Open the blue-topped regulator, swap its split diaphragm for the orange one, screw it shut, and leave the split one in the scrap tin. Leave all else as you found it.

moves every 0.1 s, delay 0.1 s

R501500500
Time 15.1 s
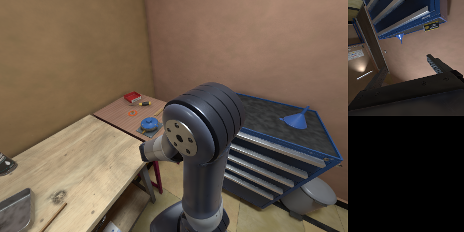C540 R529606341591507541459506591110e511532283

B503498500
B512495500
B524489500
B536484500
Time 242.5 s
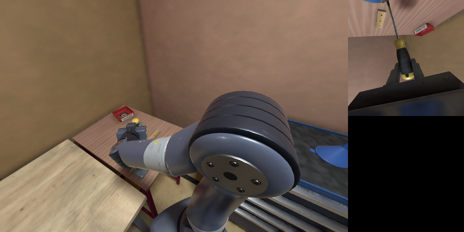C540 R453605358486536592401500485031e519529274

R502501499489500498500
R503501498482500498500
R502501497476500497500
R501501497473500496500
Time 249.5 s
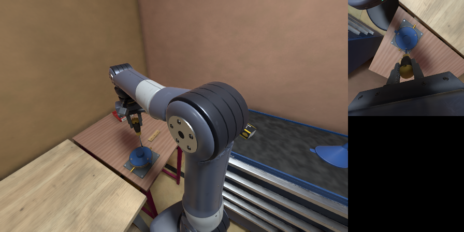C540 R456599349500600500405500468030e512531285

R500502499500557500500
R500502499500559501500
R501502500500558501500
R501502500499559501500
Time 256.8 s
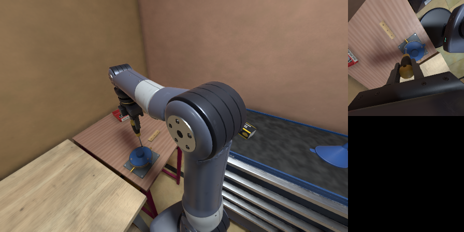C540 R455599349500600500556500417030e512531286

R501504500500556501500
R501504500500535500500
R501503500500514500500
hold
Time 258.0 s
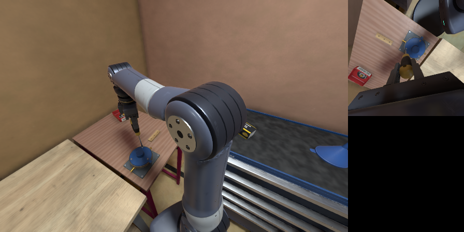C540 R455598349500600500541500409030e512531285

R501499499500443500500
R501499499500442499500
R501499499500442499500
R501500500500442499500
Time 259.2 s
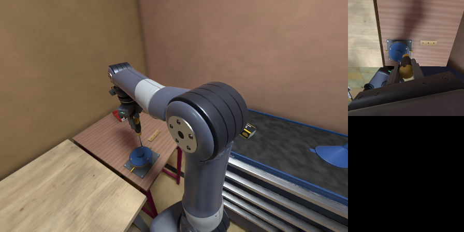C540 R455598349500600500509500600030e512531285

R501499500500442499500
R501499500500442499500
R502500500500441500500
R501500500500441500500
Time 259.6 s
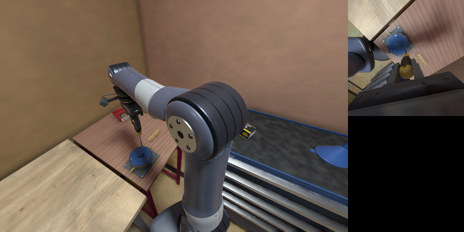C540 R455598349501600500428501570030e512531285

R501500500501446500500
R501504500500466500500
R501507500500492500500
R501505500500522500500
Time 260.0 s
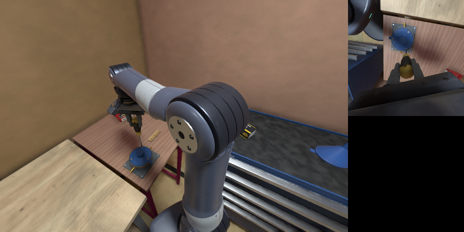C540 R456599349500600500400500504030e512531285

R501504499500547501500
R500504500500557501500
R500504500499558501500
R500504500499559501500
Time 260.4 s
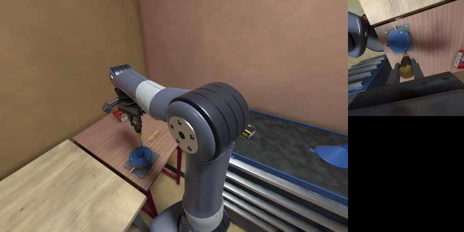C540 R455600349500600501417499556030e512531285

R500504500500560501500
R500504500500561501500
R500504500499561501500
R500504500499560501500
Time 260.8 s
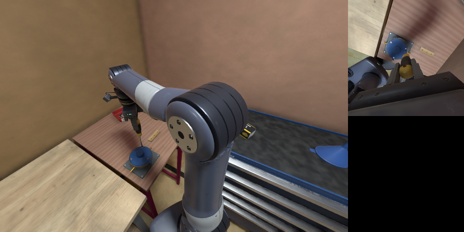C540 R455600349500600501490499599030e512531285

R500504500500559501500
R500504500500560501500
R500504501500561501500
R500504501499561501500
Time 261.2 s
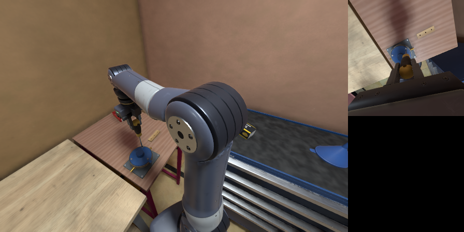C540 R455600349500600501570499571030e512531285

R501504501500560501500
R501504500500560501500
R501504500500560501500
R501504501500559501500
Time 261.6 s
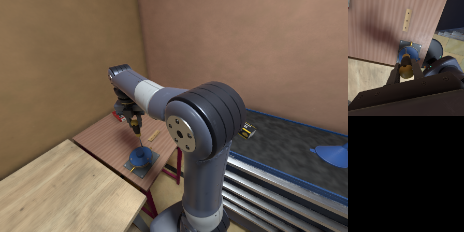C540 R455600349500600500599500490030e511531286

R501504501500560501500
R501504501500560501500
R501504500500560501500
R501504500500560501500
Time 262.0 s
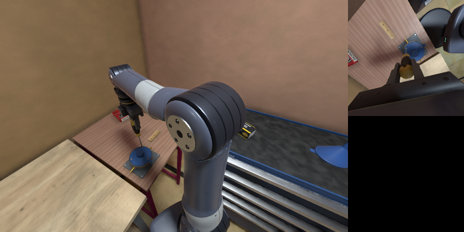C540 R455600349500600500556500417030e511531286

R501504500500556501500
R501504500500535500500
R501504500500514500500
hold
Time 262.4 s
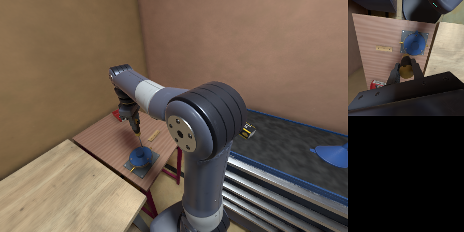C540 R455600349500600500486500401030e512531286

hold
R501499501
R501496501500497500500
R500495500500476500500
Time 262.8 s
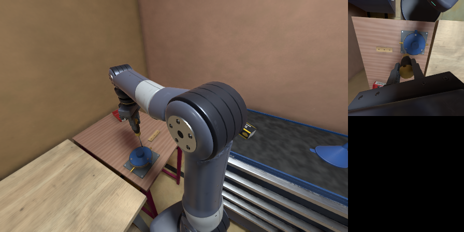C540 R455600349500600500484500401030e512531286

R500497499500454499500
R500499500500443499500
R501499500500441499500
R501499500500441500500
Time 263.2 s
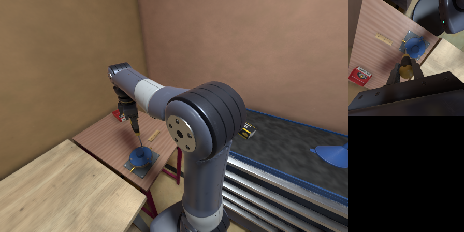C540 R455599349500600500540500408030e512531286

R501499499500442500500
R501500499500442499500
R500500499500441499500
R500500499500440499500
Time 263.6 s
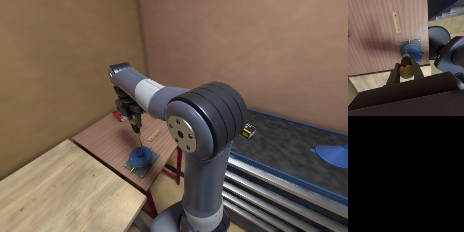C540 R455598349500600500596500472030e512531285

R501499499500441499500
R501499500500441499500
R501499500500441499500
R502500500500441499500
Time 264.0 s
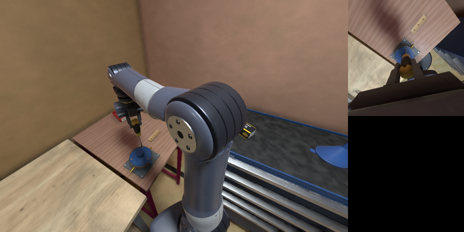C540 R455598349500600500582500557030e512531285

R502500499500442500500
R501499499500441500500
R501499500500441499500
R501500500500441499500
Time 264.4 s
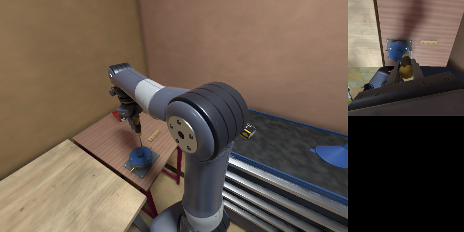C540 R455598349500600500509500600030e512531285

R501500500500442499500
R502499500500441499500
R502499500500440500500
R501499500500441500500
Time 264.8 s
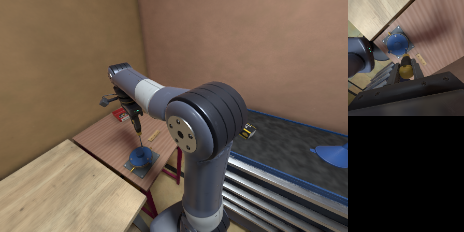C540 R455598349500600500428500570030e512531285

R501500500501445500500
R501504500501466500500
R501507500500493500500
R501506500500522500500
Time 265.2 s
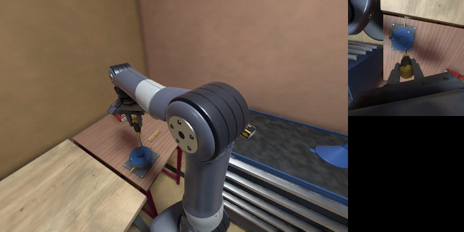C540 R456599349500600500400500504030e512531285

R500504500500546500500
R500504500500558501500
R501504500499560501500
R501504500500559501500
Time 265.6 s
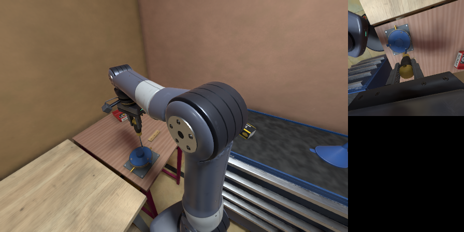C540 R455600349500600500417500556030e512531285

R500504499500561501500
R500504500500559501500
R500504500499560501500
R500504501499560501500
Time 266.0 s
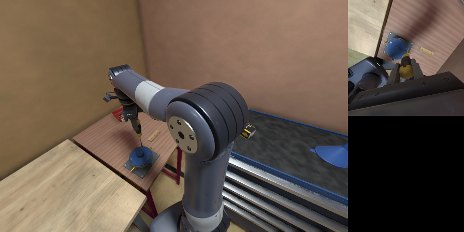C540 R455600349500600501490499599030e512531285

R500504500500559501500
R500504500500559501500
R500504500500559501500
R500504501500559501500
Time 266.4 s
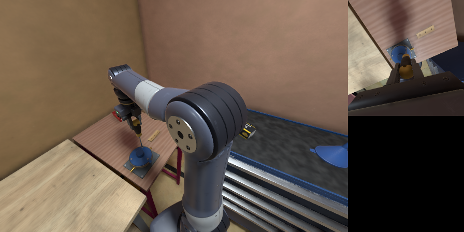C540 R455600349500600500571499570030e512531285

R500504501500559501500
R501504501500560502500
R501504501500559502500
R501504501500560501500
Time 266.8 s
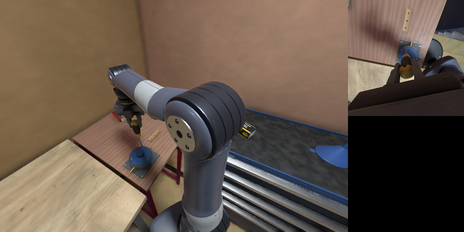C540 R455600349500600500600500490030e511531286

R500504501500561501500
R501504501500559501500
R501504500500560501500
R501504500500560501500
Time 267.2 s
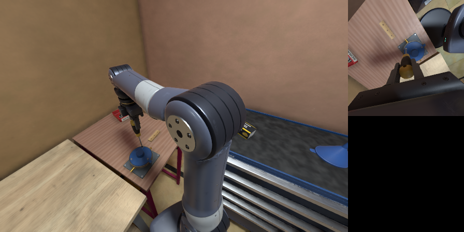C540 R455600349500600500556500417030e511531286

R501504500500556501500
R501504500500534500500
R501504500500514500500
hold
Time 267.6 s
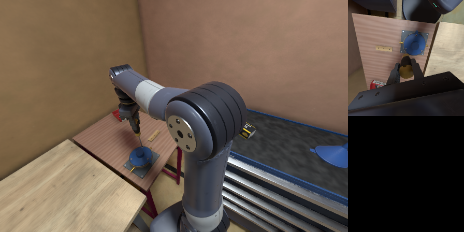C540 R455600349500600500487500401030e512531286

hold
R501499500
R501495500500497500500
R500495500500476500500
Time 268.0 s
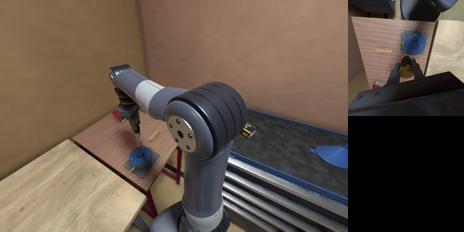C540 R455599349500600500485500401030e512531285

R500497500500454499500
R500499500500444499500
R501499500500442499500
R501500500500442499500
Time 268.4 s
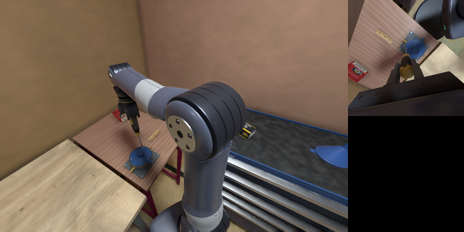C540 R455598349500600500550500413030e512531285

R500500499500442500500
R500500499500441500500
R501499500500442499500
R501499500500441499500
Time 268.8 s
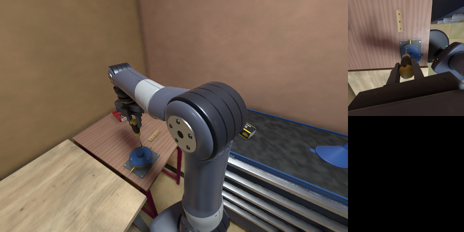C540 R455599349500600500599500484030e512531285

R501499499500442499500
R501500499500442499500
R501500499500441499500
R501500499500442499500
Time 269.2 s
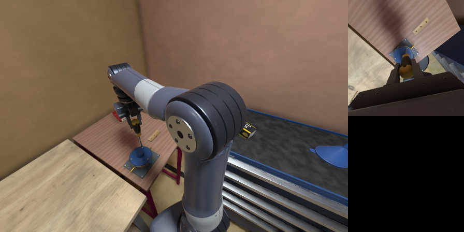C540 R455599349500600500575500566030e512531285

R502499500500442500500
R502499500500441500500
R502499500500441499500
R501500500500442499500
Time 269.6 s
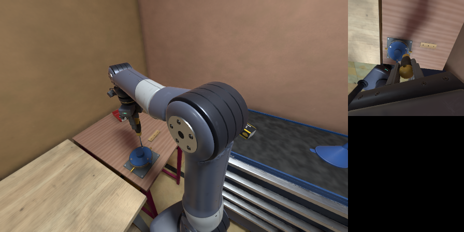C540 R455599349500600500497500600030e512531285

R501500500500442499500
R501499500500441500500
R501499500500440500500
R501499500501442499500
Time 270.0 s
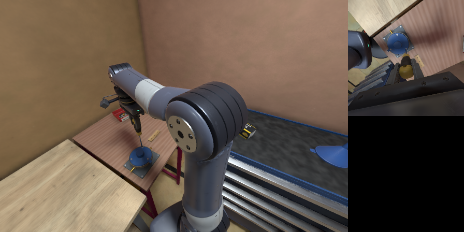C540 R455599349500600500421500561030e512531285

R501500500501446499500
R501504500500465500500
R501508500500488500500
hold
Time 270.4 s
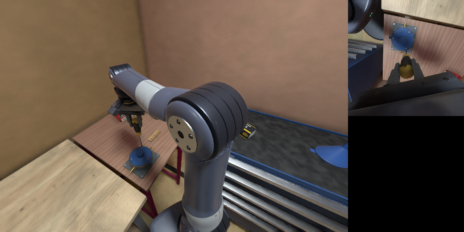C540 R456600349500600500400500503030e512531285

hold
R501503500
hold
R501503500499504500500
R501503500499525500500
R501503499500547501500
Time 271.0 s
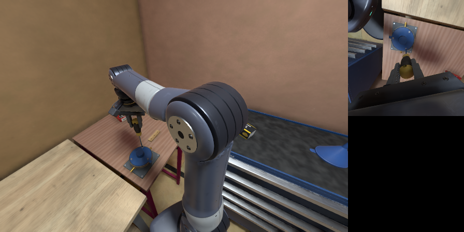C540 R455600349500600500400500504030e512531285

R501503499500558501500
R500504500499560501500
R500504500499561501500
R500504500500560501500
